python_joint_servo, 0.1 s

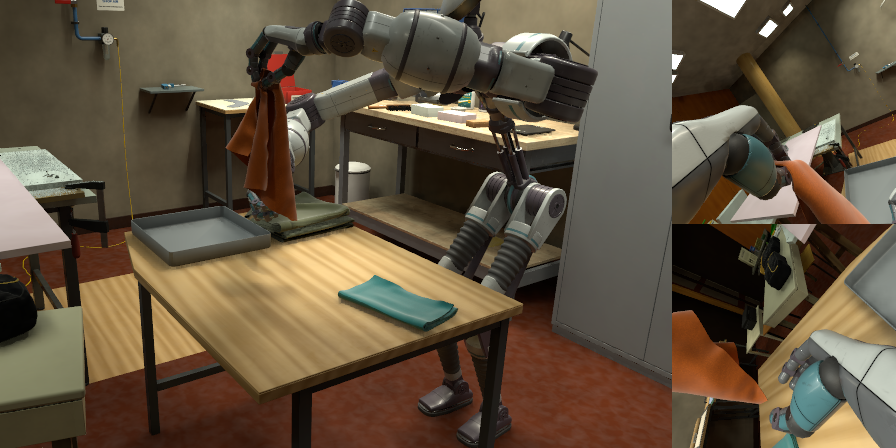R joints 83 52 -77 105 80 -10 96, 745 -22 907, 1 100 -6, 88 -3 -47, 40, tips 21 28 153, 30 88 154, 6 88 154. L joints 121 48 -78 85 134 -43 -45, 852 103 1234, 23 -53 -81, -32 75 -58, 0, tips 23 -52 151, 28 -72 154, 6 -67 153. Torso joints 422. Base. Camera 1519 1389 1372, -53 -79 -31, -83 55 3
right.servo_j([1.443, 0.902, -1.336, 1.833, 1.389, -0.183, 1.674])
right.gripper.move(0.040)
right.move_thumb(0.021, 0.028, 0.153)
right.move_index(0.030, 0.088, 0.154)
right.move_middle(0.006, 0.088, 0.154)
left.servo_j([2.107, 0.845, -1.361, 1.489, 2.343, -0.744, -0.786])
left.gripper.move(0.000)
left.move_thumb(0.023, -0.052, 0.151)
left.move_index(0.028, -0.072, 0.154)
left.move_middle(0.006, -0.067, 0.153)
torso.move(0.422)
base.move(0.000, 0.000, 0.000)

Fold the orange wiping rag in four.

right.servo_j([1.417, 0.878, -1.312, 1.812, 1.367, -0.180, 1.738])
right.move_index(0.030, 0.088, 0.155)
right.move_middle(0.006, 0.089, 0.154)
left.servo_j([2.086, 0.805, -1.329, 1.410, 2.403, -0.846, -0.879])
left.move_thumb(0.025, -0.075, 0.141)
left.move_index(0.029, -0.053, 0.146)
left.move_middle(0.006, -0.062, 0.150)
torso.move(0.423)
